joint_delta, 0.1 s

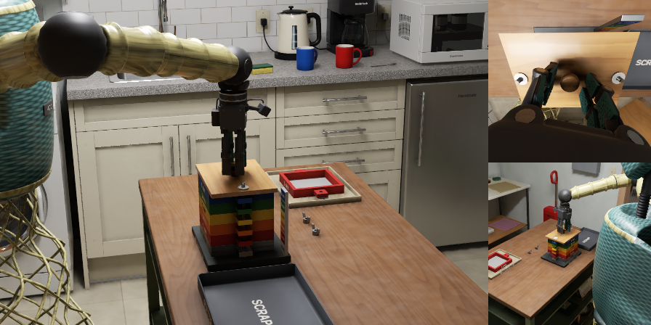R joints 111 40 66 112 101 76 -116, 685 -123 215, 0 -1 -100, 4 -100 1, 51. Torso joints 680. Base. Camera 900 -1758 771, -11 94 -32, 99 11 -2

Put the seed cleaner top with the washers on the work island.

R500499500500500500500460 B500500500
